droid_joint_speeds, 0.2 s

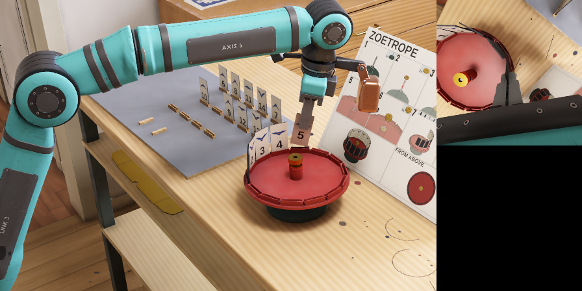R joints 12 21 69 4 101 20, 812 -139 143, -18 11 -98, 53 85 0, 1. Camera 178 -1332 888, 30 81 -51, 92 -39 -8

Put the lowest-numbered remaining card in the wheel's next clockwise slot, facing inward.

[0.00, 0.00, 0.06, 0.00, -0.06, -0.01, 1.00]
